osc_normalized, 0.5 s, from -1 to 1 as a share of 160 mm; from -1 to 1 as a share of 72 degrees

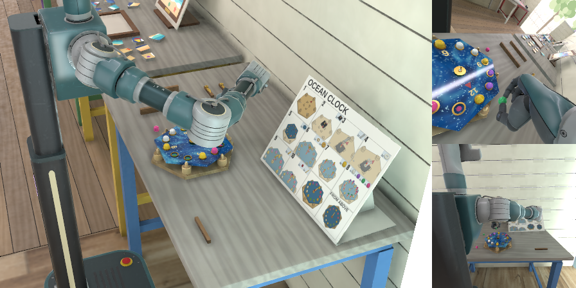R 460 -100 75, 2 0 -100, -37 93 -1, 5, tips 18 32 106, 18 60 108, 7 45 63, -10 43 56, -22 42 51. Base. Camera -152 -1587 1049, 30 78 -55, 93 -36 0

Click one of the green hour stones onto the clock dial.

[-0.609, -0.376, 0.103, 0.002, -0.003, 0.156, 1.00, 0.000, 0.000, 0.000, 0.000, 0.000, 0.000, 0.000, 0.000, 0.000, 0.000, 0.000, 0.000, 0.000, 0.000, 0.000, 0.000, 0.000, 0.000]
